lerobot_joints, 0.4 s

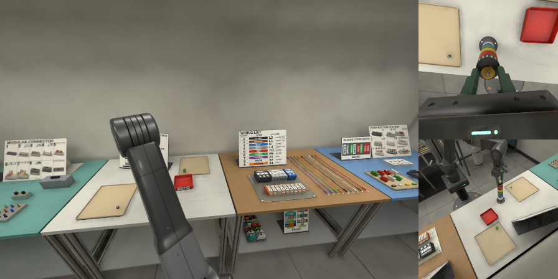R joints -33 44 54 0 82 -158, 611 278 1059, 0 0 -100, 18 -98 0, 36. Torso joints 455. Camera -77 -10 1528, 89 -11 -44, -12 -99 0
{"j1.pos": -32.7, "j2.pos": 43.7, "j3.pos": 53.8, "j4.pos": 0.2, "j5.pos": 82.3, "j6.pos": -157.7, "grip.pos": 33, "t1.pos": 455.0}

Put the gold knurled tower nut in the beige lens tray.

{"j1.pos": -32.8, "j2.pos": 43.8, "j3.pos": 54.1, "j4.pos": 0.1, "j5.pos": 82.0, "j6.pos": -108.3, "grip.pos": 33, "t1.pos": 455.0}
